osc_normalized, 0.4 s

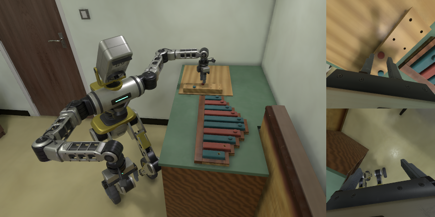R 502 -229 899, 0 0 -100, 0 -100 0, 110. L 75 664 862, 0 0 -100, 92 -40 0, 37. Base. Camera 1030 -365 1652, -66 45 -60, 61 79 -7

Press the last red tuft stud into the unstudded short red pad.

[0.000, 0.000, 0.000, 0.000, 0.000, 0.000, -1.00, 0.011, -0.005, -0.057, 0.000, 0.000, 0.000, 0.33, 0.000, 0.000, 0.000]
